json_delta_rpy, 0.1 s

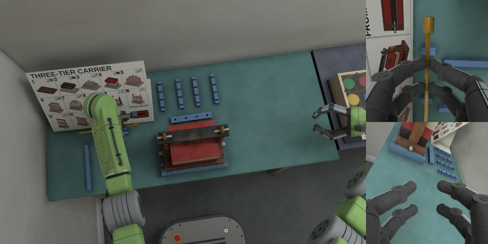R 492 -412 178, 25 87 -43, 87 0 50, 27, tips 18 -21 146, 18 22 147, -18 21 146, -18 -22 146. L 598 272 78, 2 1 -100, -100 0 -2, 0, tips 18 8 147, 18 -8 147, -18 -8 146, -18 8 146. Base. Camera 268 67 1235, 26 -3 -96, -14 -99 -1

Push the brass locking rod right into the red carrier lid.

{"left": {"position": {"x": 1.9, "y": -12.4, "z": 20.1}, "rotation": {"roll": 0.0, "pitch": -0.8, "yaw": 0.0}}}
